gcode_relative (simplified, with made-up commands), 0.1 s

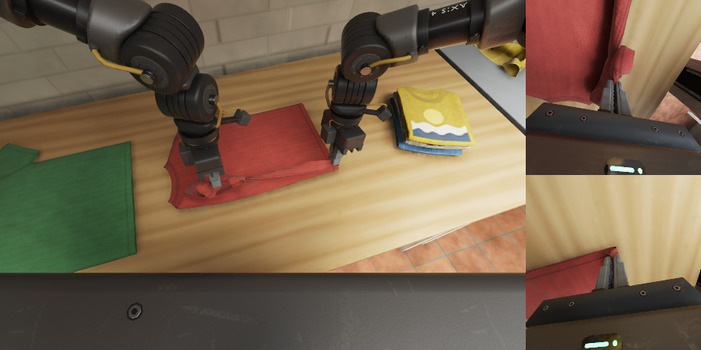R 469 -185 44, -17 -5 -98, -94 -29 17, 5. L 375 103 101, -17 -5 -98, -94 -29 18, 3. Base. Head 0 60. Camera 116 0 577, 50 0 -87, 0 -100 0

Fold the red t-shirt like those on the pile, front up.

T1 G91 G1 X1.5 Y0.2 Z-0.5 A-0.2 B0.6 C0.0 S6.3
T2 G91 G1 X4.6 Y1.3 Z-2.4 A-0.2 B0.5 C0.0 S2.3
